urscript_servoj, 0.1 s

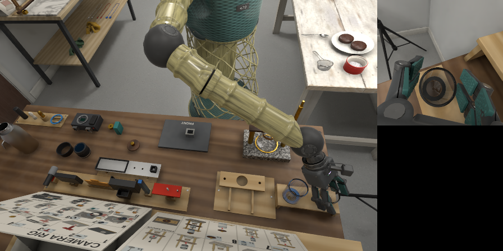R joints 97 26 59 78 76 30 41, 1007 -53 95, 57 29 -77, 44 -90 -1, 71. Torso joints 619. Camera 1103 -476 846, -57 9 -81, 30 95 -11
servoj([1.6974, 0.4466, 1.0354, 1.3556, 1.3273, 0.5158, 0.7128])
rq_move(94)
set_torso([0.619])

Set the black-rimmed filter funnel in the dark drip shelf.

rq_move(185)
